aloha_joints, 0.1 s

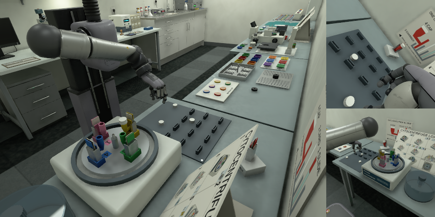R joints 111 42 62 133 -127 -72 99, 428 -45 121, 0 -1 -100, 100 1 0, 25, tips 12 13 105, 13 65 106, 5 36 62, -8 34 55. Torso joints 723. Base. Camera 855 -568 489, -52 67 -52, 81 59 -5
[1.931, 0.737, 1.088, 2.315, -2.211, -1.258, 1.728, 0.31, 0.012, 0.013, 0.105, 0.013, 0.065, 0.106, 0.005, 0.036, 0.062, -0.008, 0.034, 0.055, 0.723, 0.000, 0.000, 0.000]

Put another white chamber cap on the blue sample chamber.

[1.812, 0.446, 1.129, 2.195, -2.249, -1.329, 1.913, 0.31, 0.012, 0.013, 0.105, 0.013, 0.066, 0.106, 0.005, 0.036, 0.062, -0.008, 0.034, 0.055, 0.722, 0.000, 0.000, 0.000]
